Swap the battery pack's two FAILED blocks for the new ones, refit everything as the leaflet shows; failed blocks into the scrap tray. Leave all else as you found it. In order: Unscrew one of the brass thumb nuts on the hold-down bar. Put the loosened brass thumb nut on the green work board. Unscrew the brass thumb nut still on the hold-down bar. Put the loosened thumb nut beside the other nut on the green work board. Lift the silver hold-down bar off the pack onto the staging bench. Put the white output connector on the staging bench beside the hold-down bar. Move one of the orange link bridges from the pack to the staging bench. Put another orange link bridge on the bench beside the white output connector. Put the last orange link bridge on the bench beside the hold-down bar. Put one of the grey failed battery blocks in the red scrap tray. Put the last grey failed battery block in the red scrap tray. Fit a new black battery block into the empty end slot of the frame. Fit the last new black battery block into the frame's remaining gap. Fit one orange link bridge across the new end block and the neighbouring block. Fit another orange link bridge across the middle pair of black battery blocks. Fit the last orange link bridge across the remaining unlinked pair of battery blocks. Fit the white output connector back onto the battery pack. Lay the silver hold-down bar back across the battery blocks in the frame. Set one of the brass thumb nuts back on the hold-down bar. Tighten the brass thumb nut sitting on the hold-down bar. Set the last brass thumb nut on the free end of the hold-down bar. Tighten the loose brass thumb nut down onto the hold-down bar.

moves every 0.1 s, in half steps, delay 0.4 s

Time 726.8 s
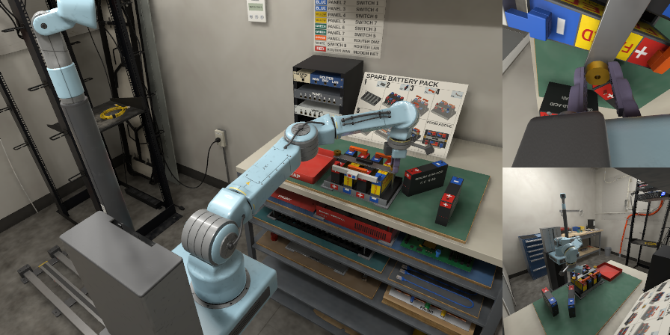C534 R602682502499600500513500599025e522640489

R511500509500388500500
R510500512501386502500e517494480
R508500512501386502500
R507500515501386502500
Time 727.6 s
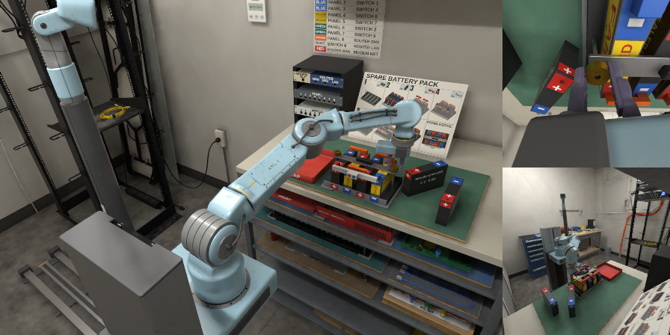C534 R605682504500600499409500541025e527634483

R491500513501392502500
R488500510501392502500e494484500
R488500508501392502500e494484500
R487500506499390502500e494482495
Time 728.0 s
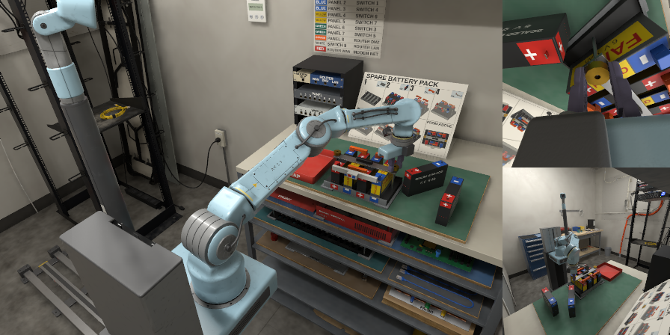C534 R606682507501600499414500450025e528631480

R486500502499392502500e494478494
R485498500499392502500
R486498496499392502500
R488498493499392502500
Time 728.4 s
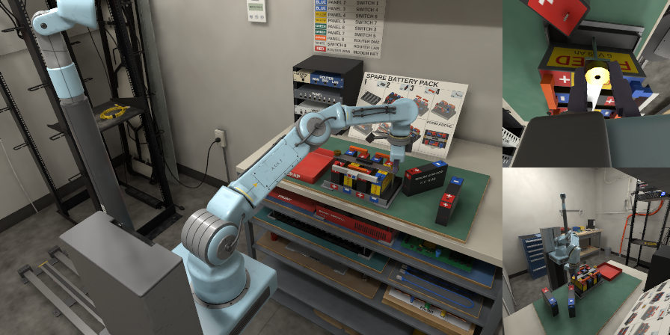C534 R604682509501600500477501403025e527627480

R489498491498394501500
R491498490498394501500
R494498487498392501500
R496498487498394501500
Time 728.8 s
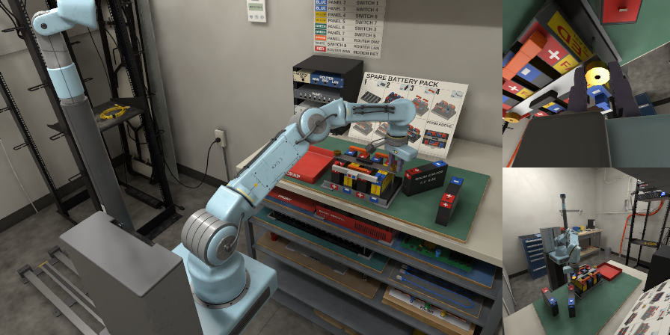C534 R601682508501600501555500417025e526622478

R500498485498394501500e507486481
R502498485500392500500e509488483
R504498486500394500500
R507498488498394501500
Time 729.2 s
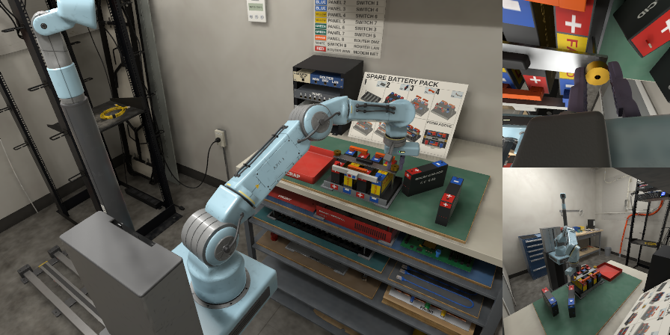C534 R600682507500600501596500472025e527616474

R509498489498394501500
R512498490500396500500
R512498492500412500500
R511498495500434500500
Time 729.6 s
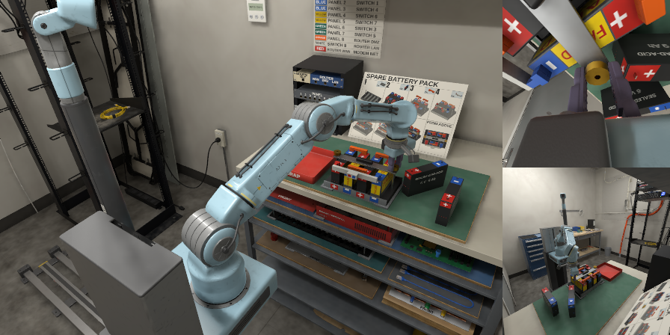C534 R600682504500600500581500559025e528614469

R508498498500466500500
R506498498500490500500
hold
hold
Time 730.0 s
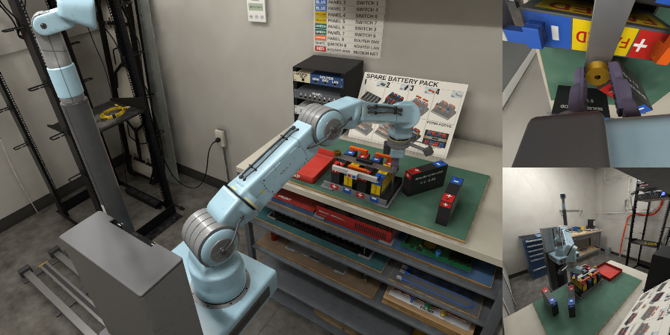C534 R601682503500600500523500597025e532614464

R504498499500502500511
hold
hold
R498502501
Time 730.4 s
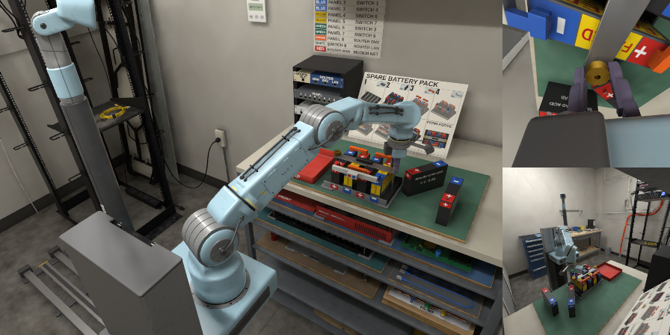C534 R602682503500600500512500599025e533614463

R498502499500506500500
R495500497500530500500
R491500497500558500500
R486500502500584500500
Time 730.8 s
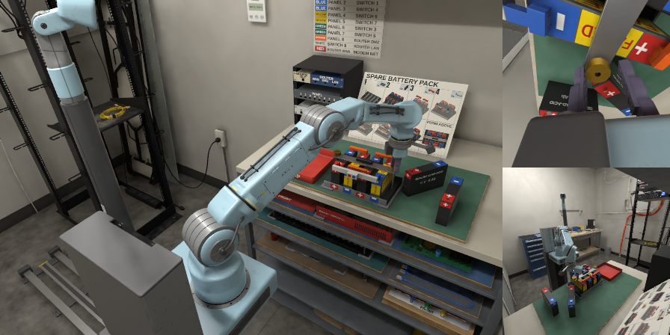C534 R602682502500600500513500599036e533614463

R488500508500600500500
R489500512500606500500e478502532
R491500513500608500500
R492500515500608500500
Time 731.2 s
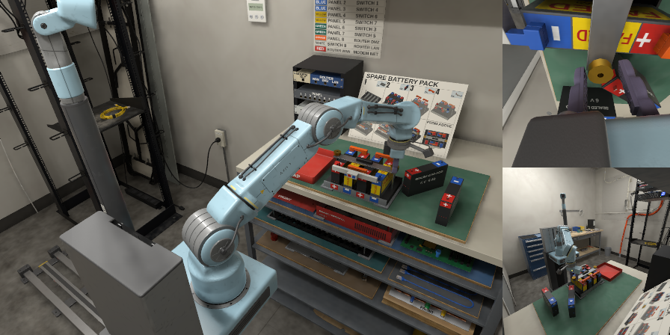C534 R601682502500600500542500591036e532613464

R498500513500606500500
R500500515500608500500
R503500516500606500500
R505500515498608501500
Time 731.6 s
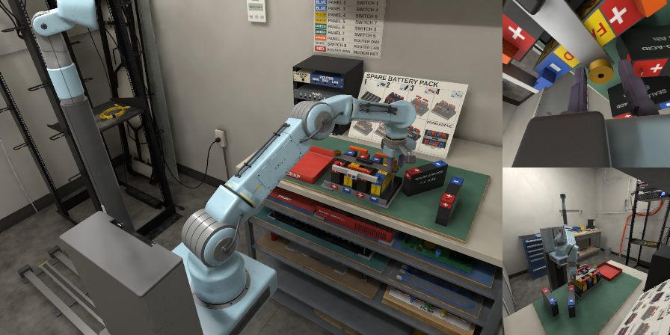C534 R599682504500600501591500542036e527613469

R508500512498606501500
R512502511500606500500e500534521
R513500509500606500500
R512502507500606500500
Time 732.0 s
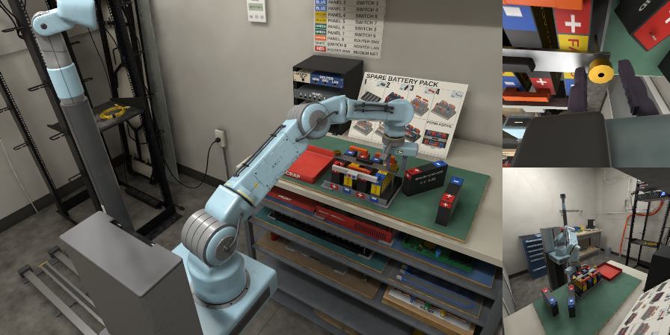C534 R599682507500600501593500463036e525616475

R515502500499606498500
R516500499500606500500
R516500497500608500500
R514502491500608500500
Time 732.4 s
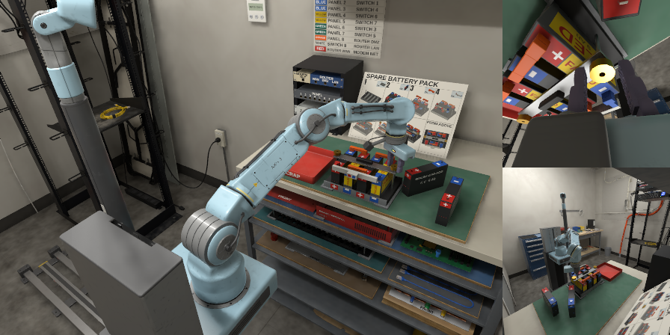C534 R601682510500600500528500404036e526623479

R512500490500608500500
R509500489500606500500
R506500486500606500500e498514507
R502500485499610498500
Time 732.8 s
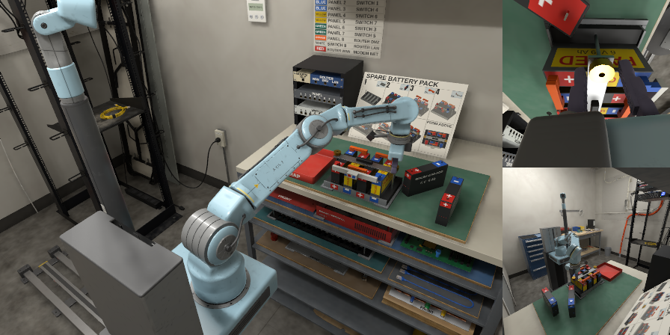C534 R605682509500600500450500413036e528629479

R502502485499610498500
R499500484502612499500
R495500485500612500500
R492500488500614500500
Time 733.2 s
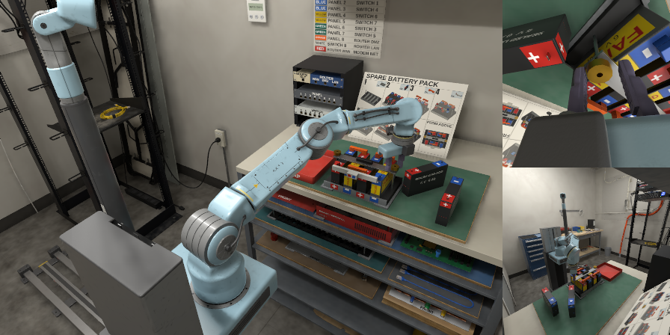C534 R606682507500600499403500477036e530633480

R488502489499618498500e479514527
R484500490499618498500e478518530
R484500495500612500500e480518525
R487500498500594500500e485516519
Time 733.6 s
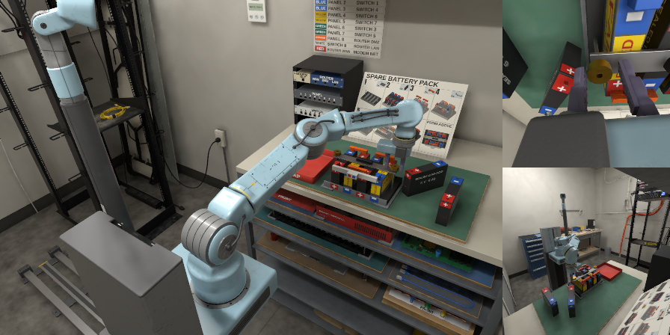C534 R606682503499600500419500558036e528634482

R490500501499568498500
R495502504499536498500
R500500506500510500464
hold
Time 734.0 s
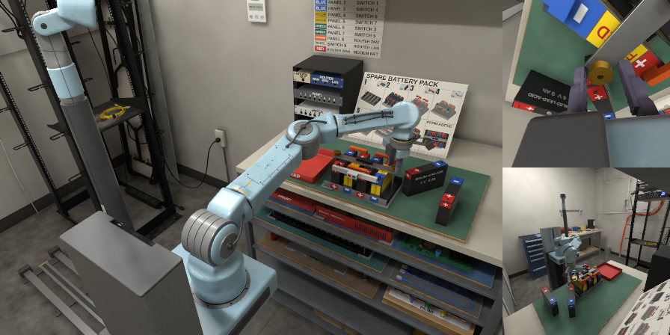C534 R603682502499600500490500600036e523637488

hold
hold
hold
hold
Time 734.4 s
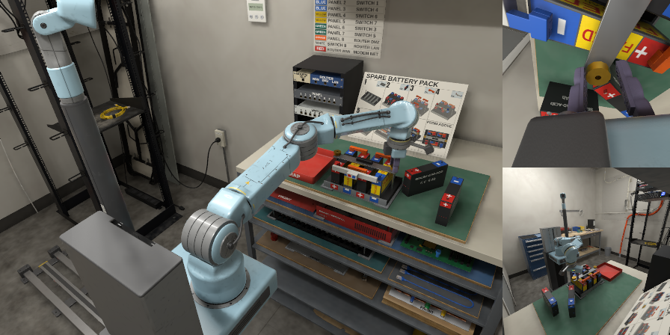C534 R602682502500600500514500599028e522639490

R500500500500494500500
R502500501500472500500
R506500500500444500500
R509500503500416500500
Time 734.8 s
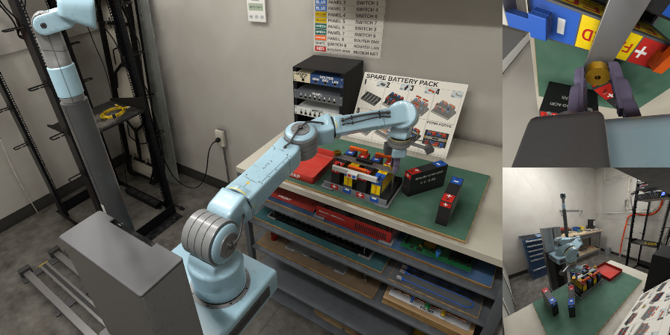C534 R602682502500600500513500599025e522639489

R512500505501398502500
R511500507501392502500
R509500510500388500500e516488483
R508498512500388500500e514494485
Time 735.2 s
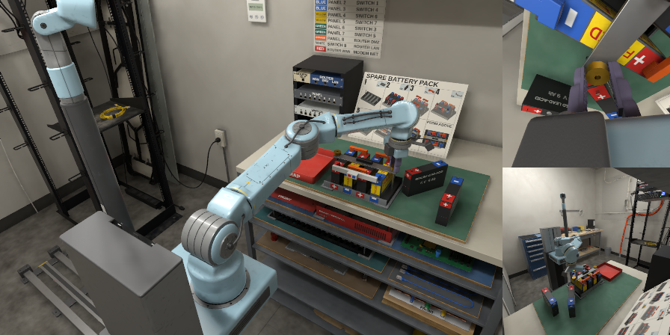C534 R603682502500600500484500599025e522638488

R505498515501388502500
R503498516501390502500
R499498517501388502500
R496498516501388502500
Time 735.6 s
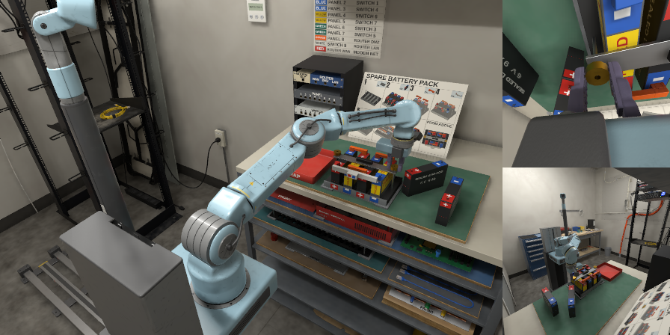C534 R605682504500600500417500555025e525634484

R494498514501390502500
R490498514501388502500
R487498512501388502500
R486496510499392502500e493486498
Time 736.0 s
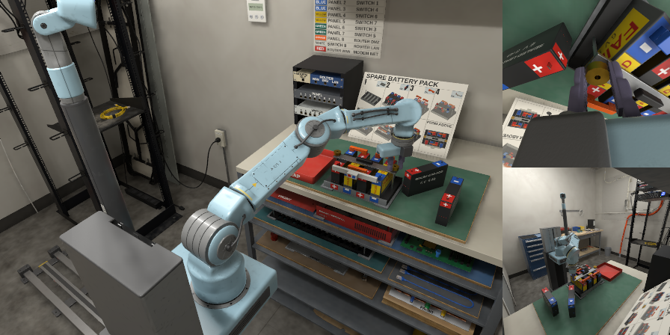C534 R606682506501600500401500485025e528632481

R485496507499394502500e491484499
R485496505499392502500e493480496
R484496501499394502500
R485496498499392502500
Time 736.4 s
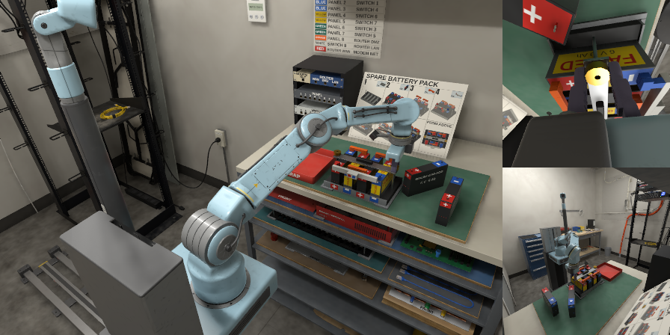C534 R604682508501600500453501412025e528628479

R486496494498390501500
R487496491498388501500
R488496489498388501500
R492496488498390501500
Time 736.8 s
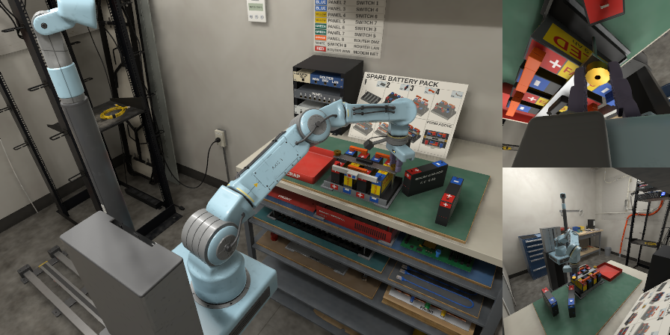C534 R602682509501600501531500405025e526624479

R494496487498390501500
R498496486498390501500e506484479
R500494485500390500500e508484479
R504494486500390500500e509488476
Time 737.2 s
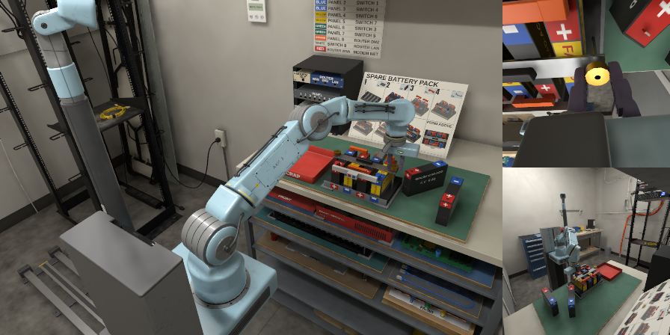C534 R600682507500600501592500460025e526617475

R507494488500392500500
R509494489500394500500
R512494490500396500500
R510494493500408500500
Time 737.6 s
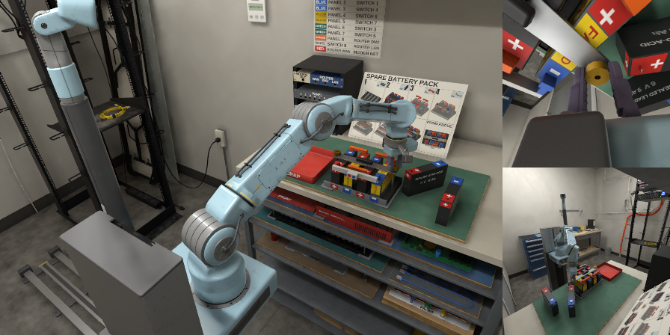C534 R599682505500600500591500541025e528614470

R509494495500426500500
R508494498500456500500
R504500499500482500500
hold
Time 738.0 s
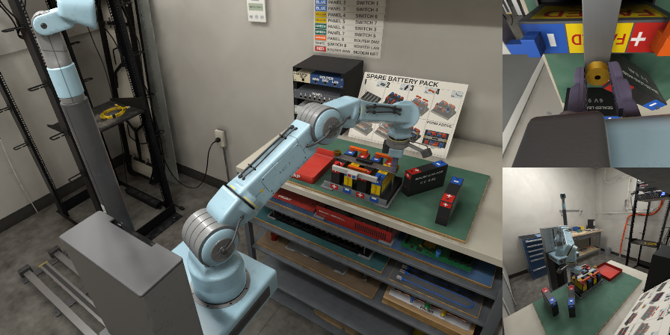C534 R601682503500600500535500594025e531613465

hold
R502486499
R502472499
R501464498500506500500
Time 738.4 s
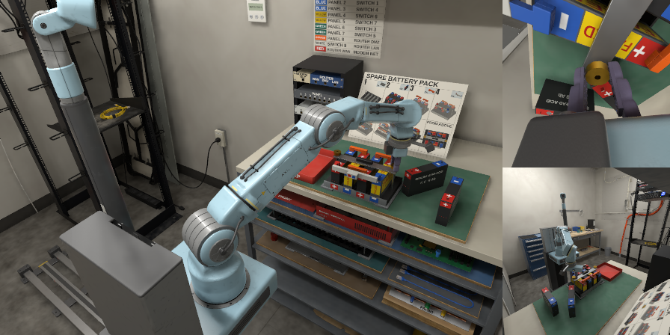C534 R602681503500600500507500600025e533614463

R501468498500514500500
R501480496498530501500
R501494491498546501500
R503500489500560500500
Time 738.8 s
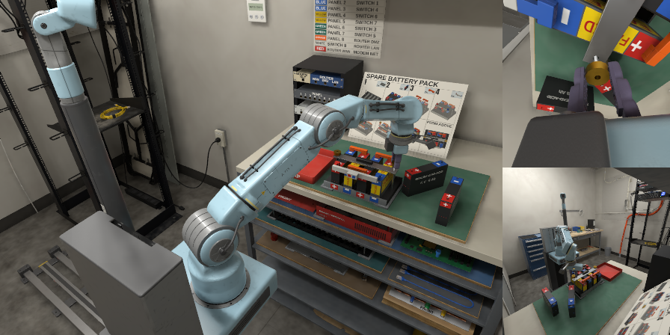C534 R602677503500600500507500600025e533613462

R504500486500568500500
R504500486500572500500
R504502486500574500500
R504500486499572498500
